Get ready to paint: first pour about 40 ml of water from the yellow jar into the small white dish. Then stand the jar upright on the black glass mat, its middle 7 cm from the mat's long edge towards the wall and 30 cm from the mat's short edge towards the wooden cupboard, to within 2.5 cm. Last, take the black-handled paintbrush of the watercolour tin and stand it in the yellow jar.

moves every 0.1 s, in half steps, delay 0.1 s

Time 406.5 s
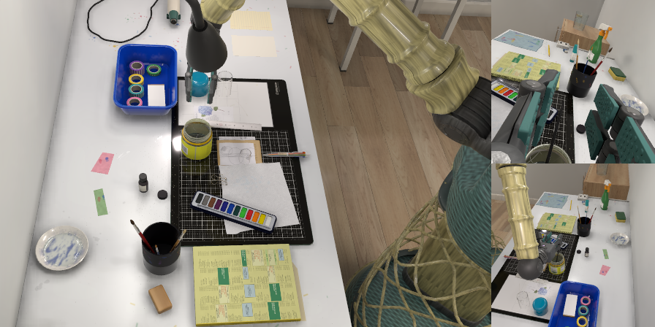C551 R498741497497522403400500503040e545630490

hold
hold
hold
hold
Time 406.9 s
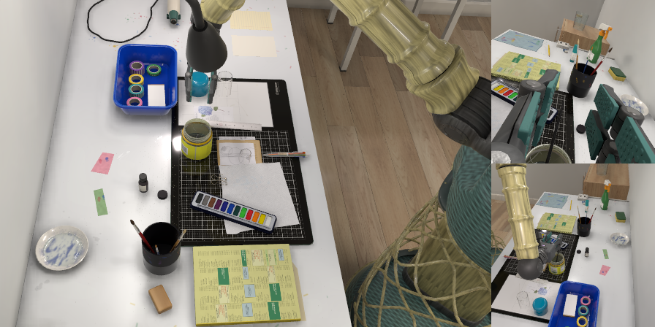C551 R498741497497522403400500503040e545630490

hold
hold
hold
hold
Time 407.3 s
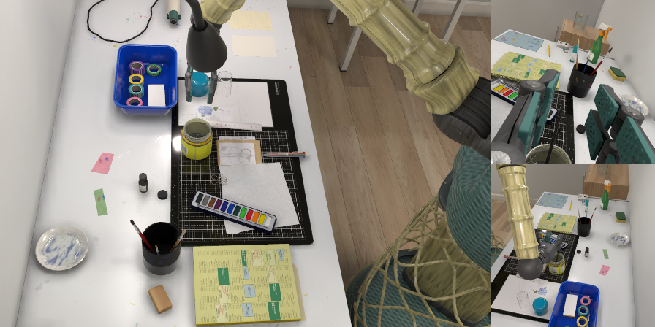C551 R498741497497522403400500503040e545630490

hold
hold
hold
hold
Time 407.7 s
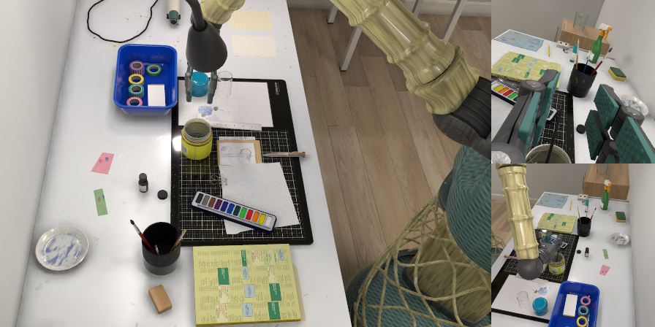C551 R498741497497522403400500503040e545630490

hold
hold
hold
hold
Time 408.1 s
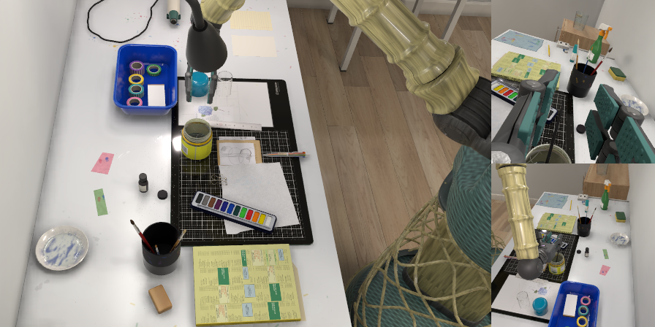C551 R498741497497522403400500503040e545630490

hold
hold
hold
hold
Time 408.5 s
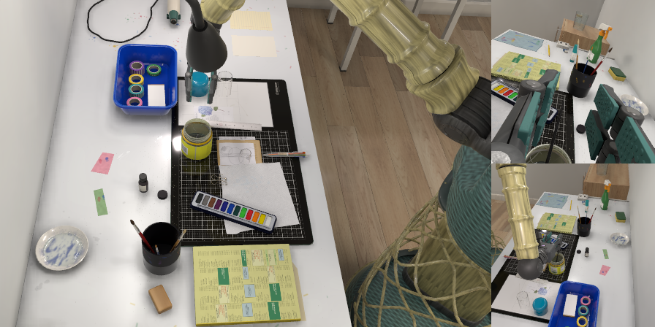C551 R498741497497522403400500503040e545630490

hold
hold
hold
hold
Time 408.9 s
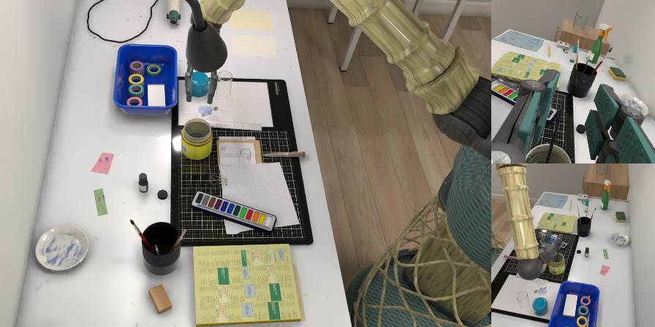C551 R498741497497522403400500503040e545630490

hold
hold
hold
hold
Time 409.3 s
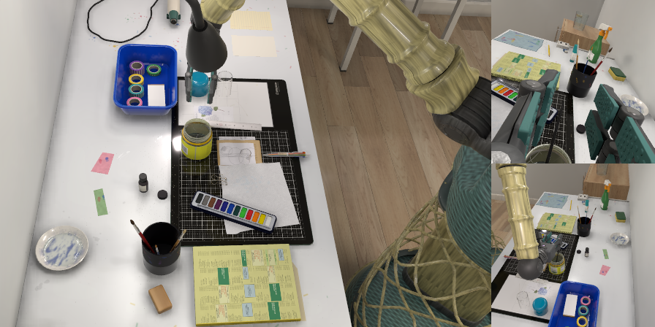C551 R498741497497522403400500503040e545630490

hold
hold
hold
hold
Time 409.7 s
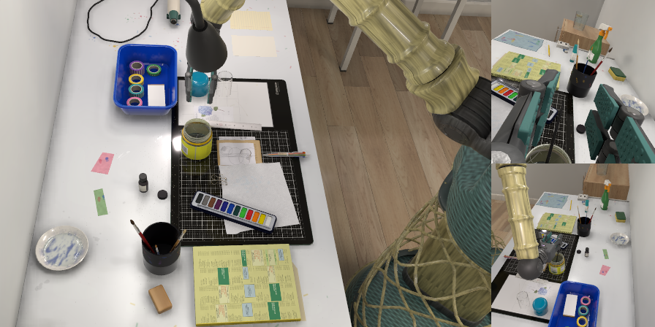C551 R498741497497522403400500503040e545630490

hold
hold
hold
hold
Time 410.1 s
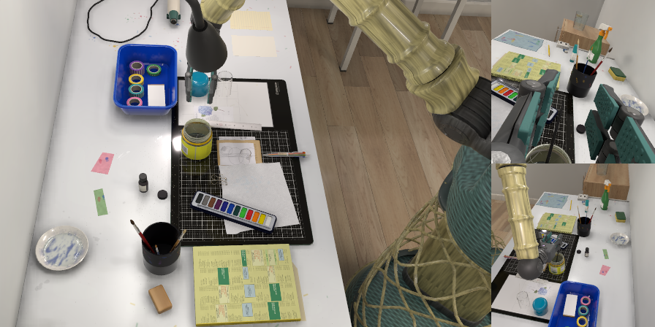C551 R498741497497522403400500503040e545630490

hold
hold
hold
hold
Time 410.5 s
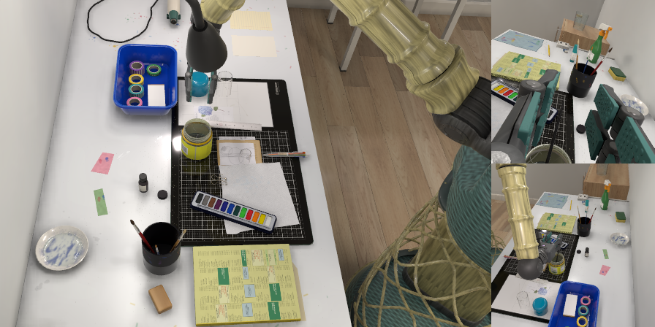C551 R498741497497522403400500503040e545630490

hold
hold
hold
hold
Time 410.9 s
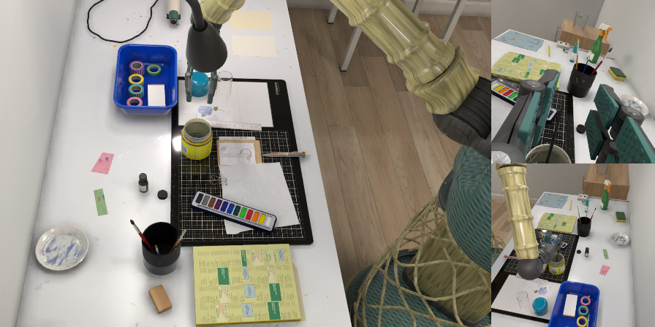C551 R498741497497522403400500503040e545630490

hold
hold
hold
hold
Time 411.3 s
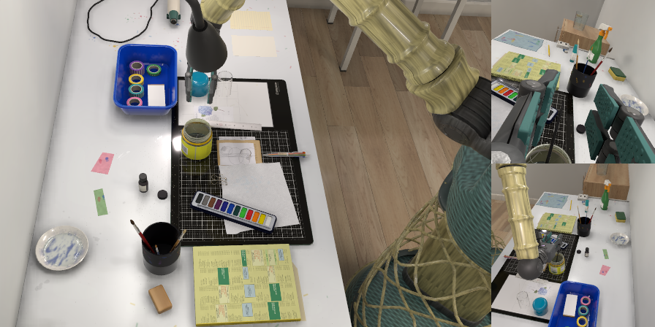C551 R498741497497522403400500503040e545630490

hold
hold
hold
hold
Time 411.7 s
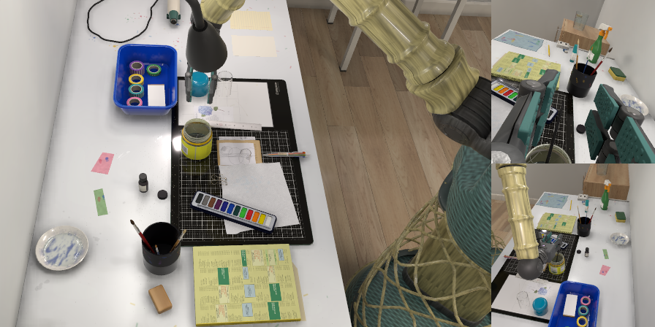C551 R498741497497522403400500503040e545630490

hold
hold
hold
hold
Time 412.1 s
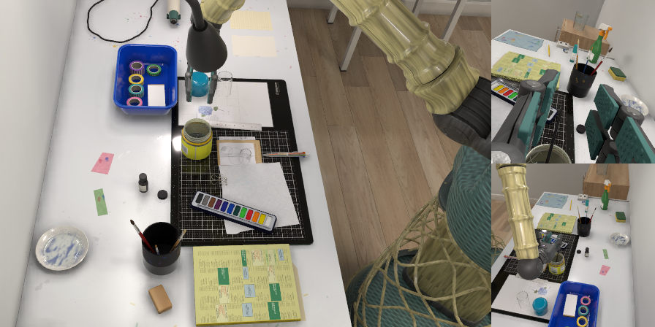C551 R498741497497522403400500503040e545630490

hold
hold
hold
hold
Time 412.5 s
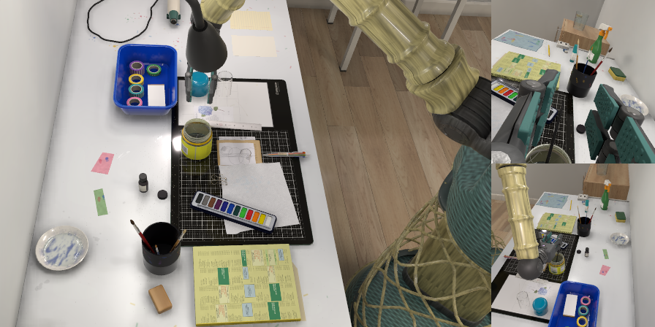C551 R498741497497522403400500503040e545630490

hold
hold
hold
hold
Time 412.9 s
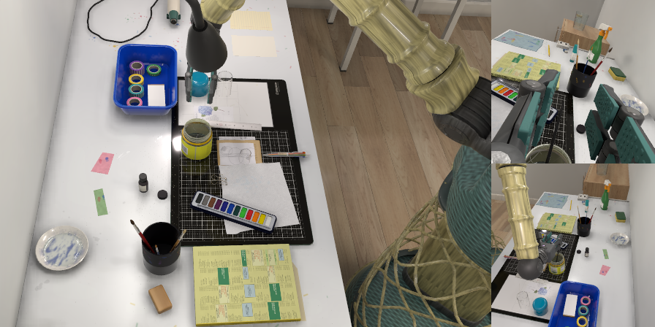C551 R498741497497522403400500503040e545630490

hold
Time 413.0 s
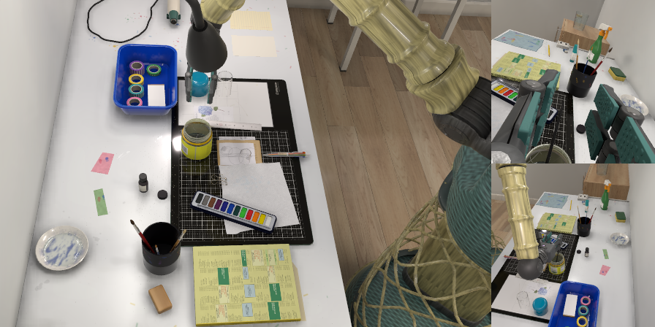C551 R498741497497522403400500503040e545630490

hold
hold
hold
hold
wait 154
done
